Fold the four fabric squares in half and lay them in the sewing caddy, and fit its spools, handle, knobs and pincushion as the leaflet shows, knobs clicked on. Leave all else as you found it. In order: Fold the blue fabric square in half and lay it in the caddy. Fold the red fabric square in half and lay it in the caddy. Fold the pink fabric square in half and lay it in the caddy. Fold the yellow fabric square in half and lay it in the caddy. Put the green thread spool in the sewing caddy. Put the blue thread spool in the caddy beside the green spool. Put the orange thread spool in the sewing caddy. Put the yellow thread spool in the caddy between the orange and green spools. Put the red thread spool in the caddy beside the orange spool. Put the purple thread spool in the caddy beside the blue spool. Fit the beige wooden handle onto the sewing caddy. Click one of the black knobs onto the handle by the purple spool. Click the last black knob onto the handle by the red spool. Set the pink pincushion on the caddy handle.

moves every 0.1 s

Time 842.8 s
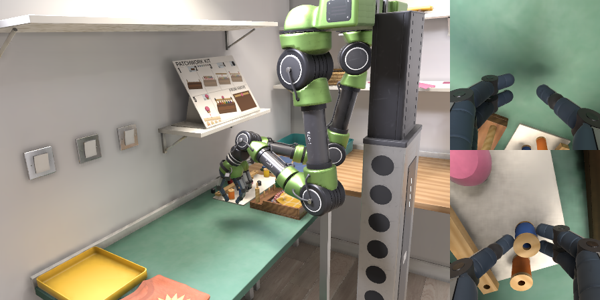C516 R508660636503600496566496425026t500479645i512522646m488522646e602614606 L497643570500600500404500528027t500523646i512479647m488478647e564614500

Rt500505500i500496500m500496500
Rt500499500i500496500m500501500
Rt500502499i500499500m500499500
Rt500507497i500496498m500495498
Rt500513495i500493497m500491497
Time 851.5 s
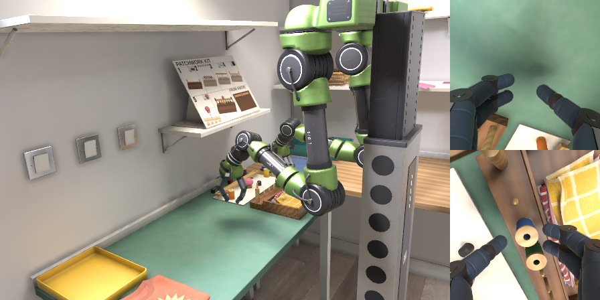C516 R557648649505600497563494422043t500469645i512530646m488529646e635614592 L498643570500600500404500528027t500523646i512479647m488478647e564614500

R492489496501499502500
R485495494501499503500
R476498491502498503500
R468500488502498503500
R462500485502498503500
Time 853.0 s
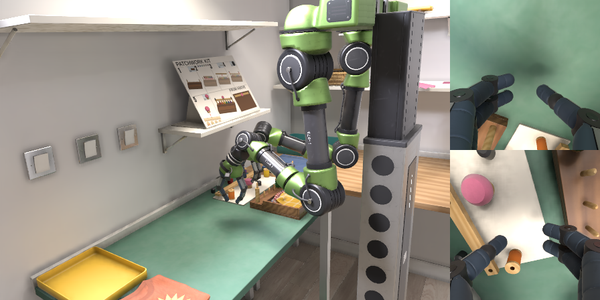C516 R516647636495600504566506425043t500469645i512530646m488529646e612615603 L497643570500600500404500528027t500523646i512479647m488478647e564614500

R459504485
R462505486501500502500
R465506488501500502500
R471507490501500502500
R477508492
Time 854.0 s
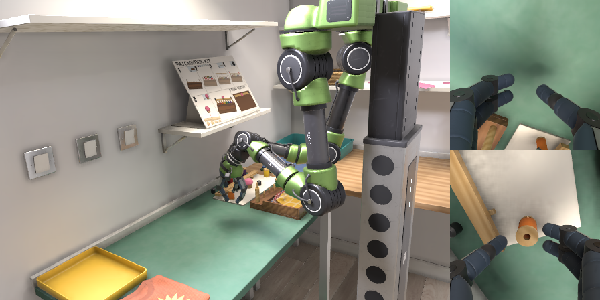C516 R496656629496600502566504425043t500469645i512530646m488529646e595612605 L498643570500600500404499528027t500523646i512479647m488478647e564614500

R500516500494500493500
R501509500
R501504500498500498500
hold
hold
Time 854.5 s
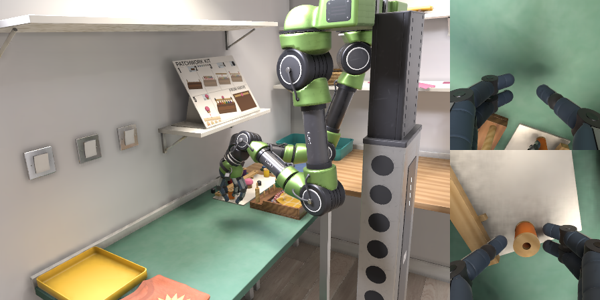C516 R496660629503600496566495425043t500469645i512530646m488529646e591611606 L497643570500600500404500528027t500523646i512479647m488478647e564614500

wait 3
R501500500
hold
hold
Rt500505500i500496500m500496500
hold
hold
R501499500t500505500i500496500m500496500
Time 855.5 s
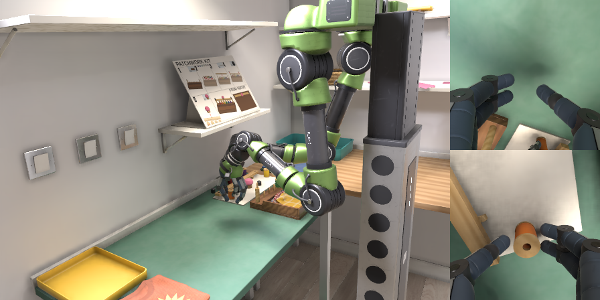C516 R496660629503600496566495425035t500474645i512526646m488526646e591611606 L497643570500600500404500528027t500523646i512479647m488478647e564614500

Rt500504500m500496500
Rt500504500i500496500
Rt500504500m500496500
Rt500504500i500497500m500496500
Rt500504500i500497500
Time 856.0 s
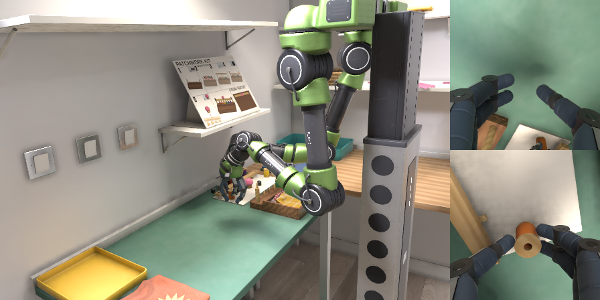C516 R496660629503600496566495425025t500479645i512522646m488521646e591611606 L497643570500600500404500528027t500523646i512479647m488478647e564614500

Rt500499500i500497500m500501500
Rt500499500i500496501
Rt500505499i500498500m500497500
Rt500511497i500496499m500493499
Rt500509497i500498498m500494498
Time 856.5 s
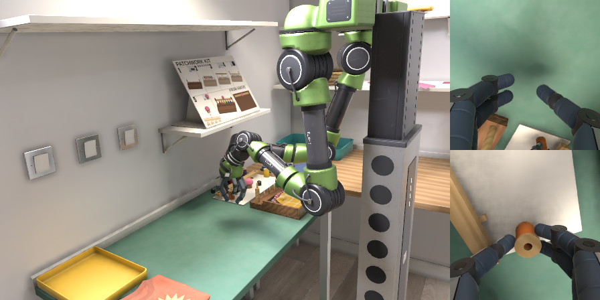C516 R496660629503600496566495425023t500480645i512520647m488521646e591611606 L497643570500600500404500528027t500523646i512479647m488478647e564614500

Rt500508497i500495498m500494498
Ri500494498m500493498
hold
hold
R502496500502500501500
R503493499503500503500
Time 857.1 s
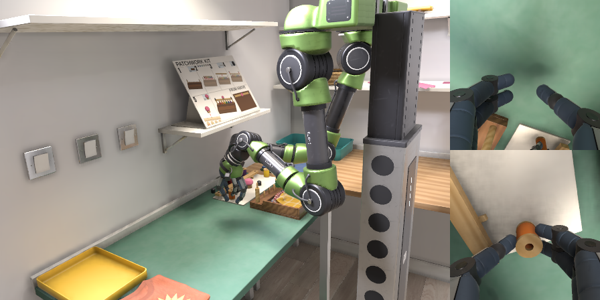C516 R496660629503600496566495425021t500482645i512521646m488521646e591611606 L497643570500600500404500528027t500523646i512479647m488478647e564614500

R505487499504500504500
R508483498505500505500
R513481499504500504500
R518481499
R523482500501499501500
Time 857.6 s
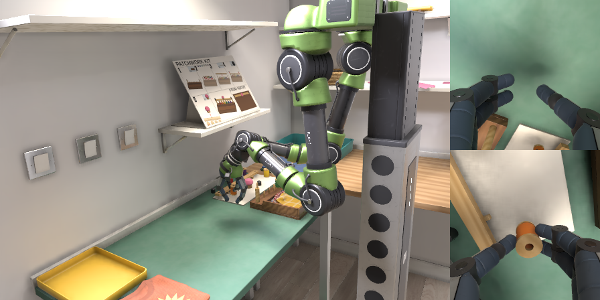C516 R499654629497600502566503425021t500482645i512521646m488521646e597613605 L497643570500600500404500528027t500523646i512479647m488478647e564614500

R528483501
R532485501
R535486501500499500500
R536488501
R535489501500499499500
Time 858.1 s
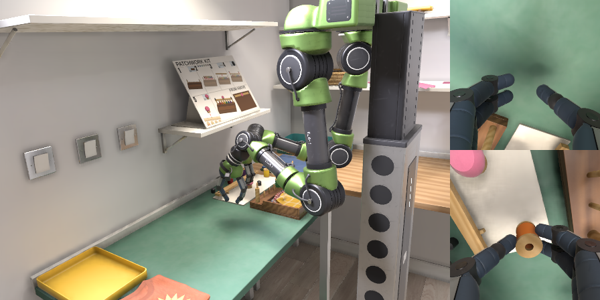C516 R512648629497600502567504426021t500482645i512521646m488521646e608615603 L497643570500600500404500528027t500523646i512479647m488478647e564614500

R534491500500498499500
R534491499499498498500
R534493498498498497500
R533494497497498497500
R532496494497497496500
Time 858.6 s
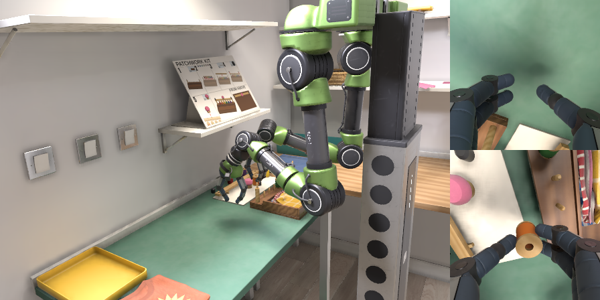C516 R524645629499600501568502427021t500482645i512521646m488520646e619616602 L497643570500600500404500528027t500523646i512479647m488478647e564614500

R530498491497497497500
R527500489497498497500
R524501489497499497500
R518502490497499498500
R513502492
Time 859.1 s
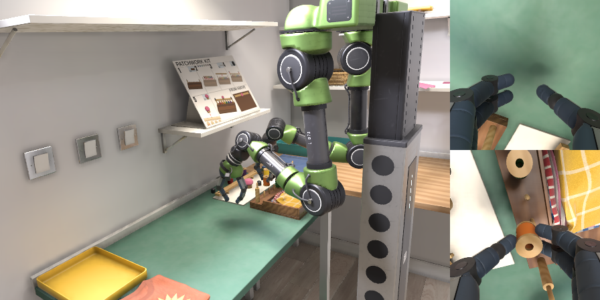C516 R536645625503600496571495429021t500482645i512521646m488520646e627616601 L498643570500600500404500528027t500523646i512479647m488478647e564614500

R508501495498499499500
hold
hold
R501500499500500500500
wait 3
R500502499t500506499i500493498
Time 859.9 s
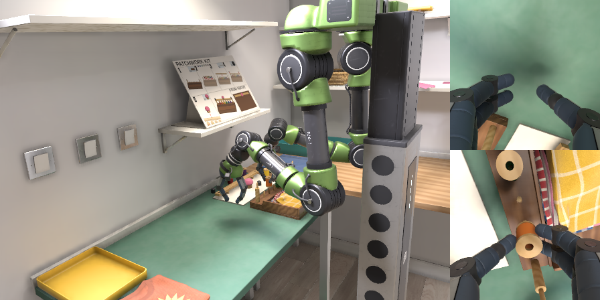C516 R537645624504600495571494430021t500482645i512521646m488520646e629615600 L497643570500600500404500528027t500523646i512479647m488478647e564614500

R500504499
R500505499
R500505499
R500505499
R501505499
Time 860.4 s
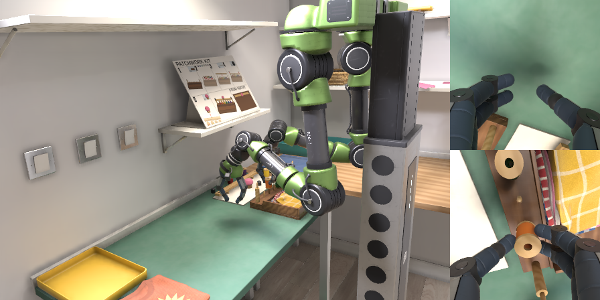C516 R537647624504600495571494430021t500481646i512520646m488520646e629615600 L497643570500600500404500528027t500523646i512479647m488478647e564614500

R501506499
R501506499
R501506500
R501505500
R501505500
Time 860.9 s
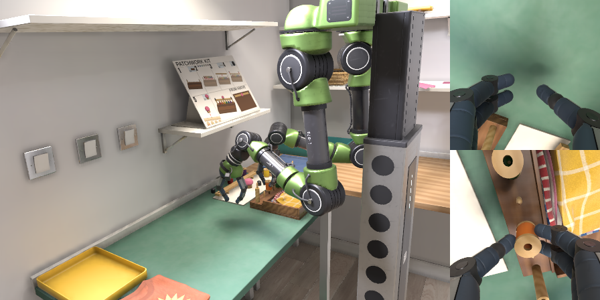C516 R537650624504600495571494430021t500481646i512520646m488520646e630615600 L497643570500600500404500528027t500523646i512479647m488478647e564614500

R501505499
R501505499
R500505499
R500506500
R500506500
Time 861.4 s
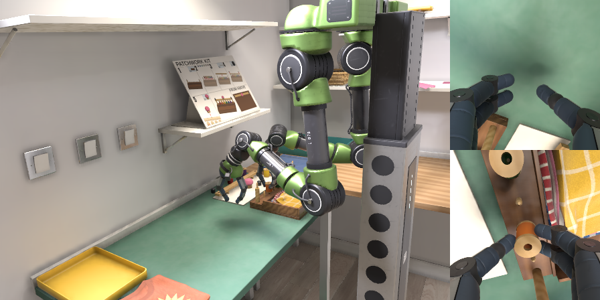C516 R537652623504600495571494430021t500481646i512520646m488520646e630615600 L498643570500600500404500528027t500523646i512479647m488478647e564614500

R501506500
R501505499
R501505499
R500506499
R500506500
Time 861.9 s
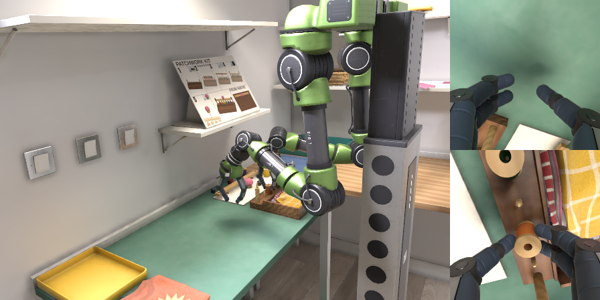C516 R537655624504600495571494430021t500481646i512520646m488520646e631615600 L498643570500600500404500528027t500523646i512479647m488478647e564614500

R500505500t500508497m500493498
R501499500t500509496i500492497m500492497
hold
R501498500t500508497
hold
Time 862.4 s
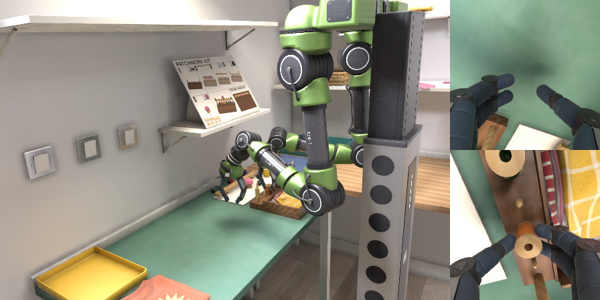C516 R537655624504600495571494430021t500482645i512520646m488519646e631615600 L497643570500600500404500528027t500523646i512479647m488478647e564614500

hold
hold
Rt500504499i500496499m500496499
Rt500501500i500500501m500500501
Rt500499500i500502500m500502500
Rt500497500i500503500m500503500
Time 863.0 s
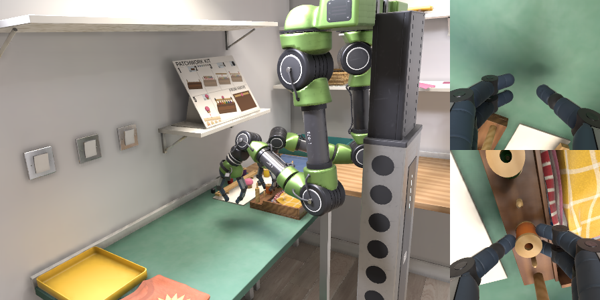C516 R537655624504600495571494430024t500480645i512522646m488521647e631615600 L497643570500600500404500528027t500523646i512479647m488478647e564614500

Rt500496499i500504499m500504499
Rt500490500i500508500m500508500
hold
Ri500504501
hold
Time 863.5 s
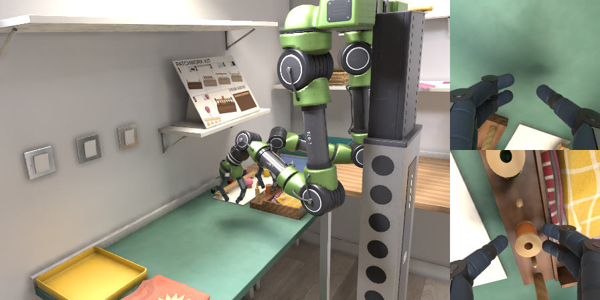C516 R537655624504600495571494430042t500470645i512529647m488529646e631615600 L497643570500600500404500528027t500523646i512479647m488478647e564614500

Ri500501500
Rt500499500
Rm500501500
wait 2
R501495499
R501490499
R500482499501500500500
R500476499
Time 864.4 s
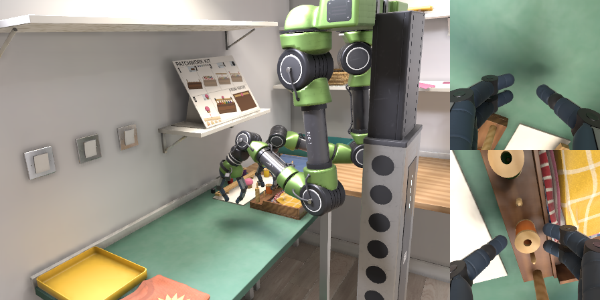C516 R537652624504600495571494430043t500469645i512530646m488530646e630615600 L497643570500600500404500528027t500523646i512479647m488478647e564614500

R501478500502501500500
R501483503
R501490511502503501500
R501495520502504502500
R501498530503505503500
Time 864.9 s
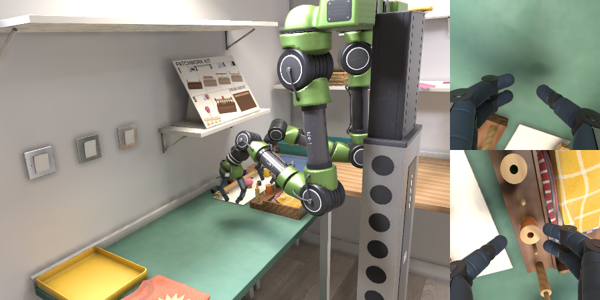C516 R537646625503600497570496428043t500469645i512530646m488530646e629615600 L497643570500600500404500528027t500523646i512479647m488478647e564614500

R501499537503506504500
R501500542503508505500
R502500545503508505500
R503500544504508504500
R504500542504508504500
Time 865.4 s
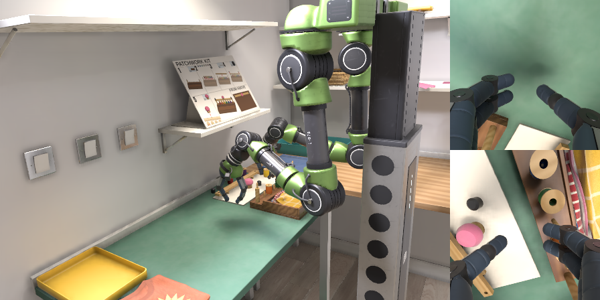C516 R537646643497600501562503421043t500469645i512530646m488530646e627615599 L497643570500600500404500528027t500523646i512479647m488478647e564614500

R505501539503509503500
R506501537503509504500
R507502536502509504500
R508503535502509504500
R509504535502509503500
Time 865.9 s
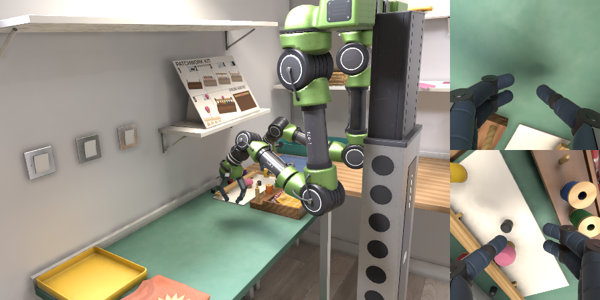C516 R539647659492600505551508415043t500469645i512530646m488530646e625616599 L497643570500600500404500528027t500523646i512479647m488478647e564614500

R509504535502509503500
R509504536502509503500
R508505536502509503500
R506505537501508503500
R505505537501507502500
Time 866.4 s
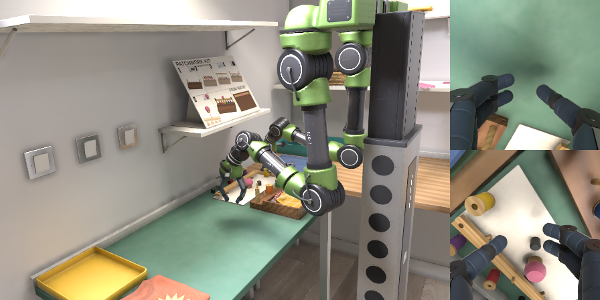C516 R542649674489599508540511409043t500469645i512530646m488530646e621616601 L497643570500600500404500528027t500523646i512479647m488478647e564614500

R503504541500506502500
R502505542500505502500
R501506540499504502500
R500507534499503502500
R500510523498502500500
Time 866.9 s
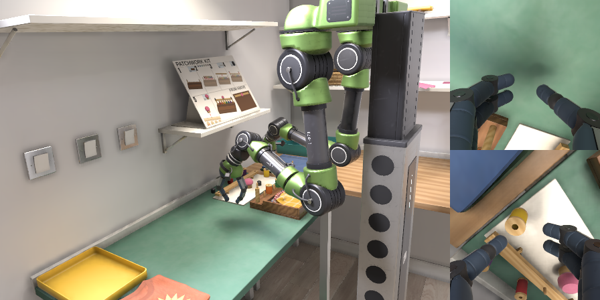C516 R543651688487599507534511407043t500469645i512530646m488530646e614615608 L498643570500600500404500528027t500523646i512479647m488478647e564614500

R500513513497501497500
R500517505494501492500
R499518502492501489500
R499516501492500489500
R499512500494500491500
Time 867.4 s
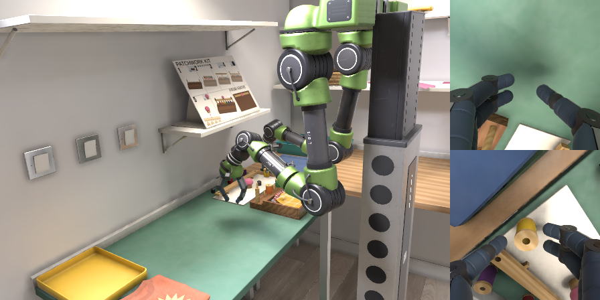C516 R543658693495600500533502405043t500469645i512530646m488530646e609614614 L498643570500600500404499528027t500523646i512479647m488478647e564614500

R500507500
hold
hold
hold
hold
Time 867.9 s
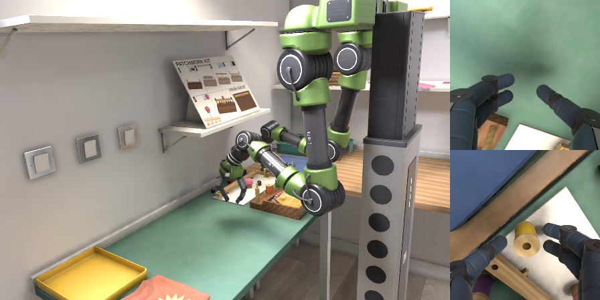C516 R543660693501600496533496406043t500469645i512530646m488530646e607614616 L498643570500600500404499528027t500523646i512479647m488478647e564614500

Rt500504500i500496500m500496500
Rt500505500
Ri500496500m500496500
Rt500505500i500496500m500496500
Rt500504500i500496500m500496500
Rt500504500i500496500m500496500
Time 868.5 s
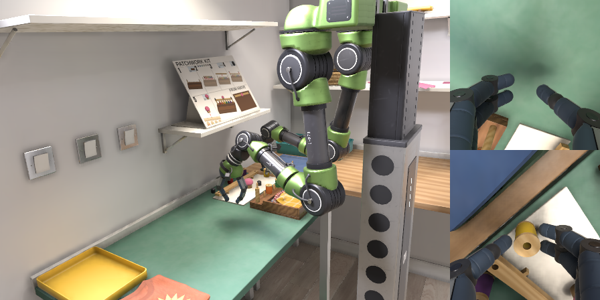C516 R543660693501600496533496406031t500476645i512524646m488524646e607614616 L498643570500600500404500528027t500523646i512479647m488478647e564614500

Rt500504500i500496500m500496500
Rt500504500i500496500m500496500
Rt500504500i500496500m500496500
Rt500502500i500496500m500496500
Rt500499500i500501500m500496500
Rt500505498i500497499m500498499
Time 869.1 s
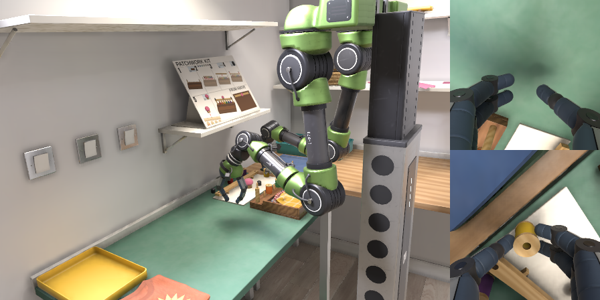C516 R543660693501600496533496406022t500480646i512520647m488519647e607614616 L498643570500600500404500528027t500523646i512479647m488478647e564614500

Rt500510496i500494498m500495498
hold
Ri500493498m500494498
Rt500507498
hold
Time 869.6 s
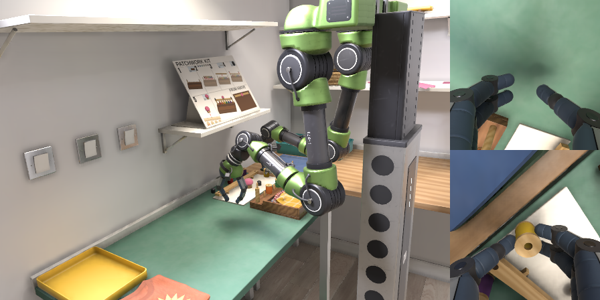C516 R543660693501600496533496406020t500482644i512520646m488519646e607614616 L498643570500600500404500528027t500523646i512479647m488478647e564614500

hold
R501496498501500501500
R501492496503500502500t500508498i500493498m500493498
R502487494505500504500
R503484490506500505500i500492498
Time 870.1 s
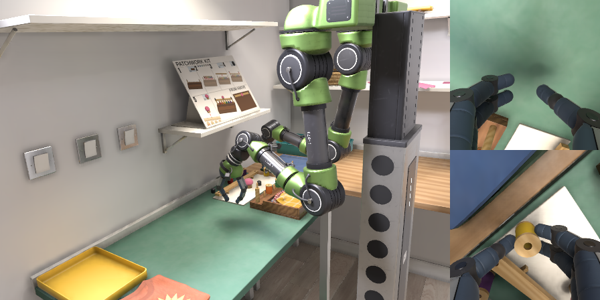C516 R543659693500600498533498405020t500482645i512520646m488519646e608614615 L498643570500600500404500528027t500523646i512479647m488478647e564614500

R504483485505499504500t500509497
R503483480503498503500
R503484474502496502500m500492498
R503485469501495501500i500492497m500492497
R502487466501494500500t500510496
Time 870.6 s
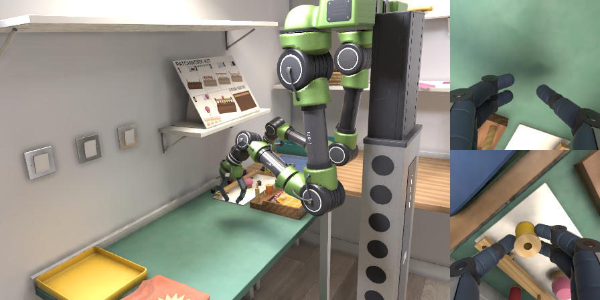C516 R544652685495600504536505407020t500482645i512519646m488518646e614615608 L498643570500600500404500528027t500523646i512479647m488478647e564614500

R502489463500493500500
R501490463500493500500i500492497
R500491463500492500500i500491497m500491497
R499492464500492500500
R497492464500492499500
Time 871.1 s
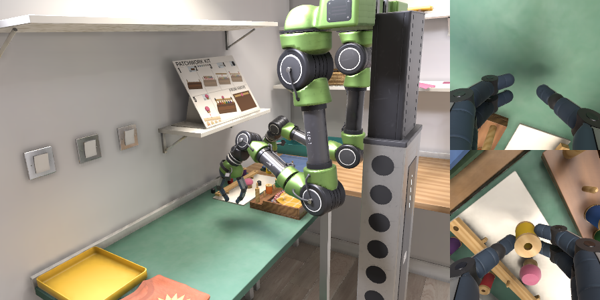C516 R544648670495600504545506411020t500482644i512519646m488518646e621616601 L498643570500600500404500528027t500523646i512479647m488478647e564614500

R496492465499491499500
R494492465499490498500
R493493465498489498500
R492493465498489497500
R493494465498489497500
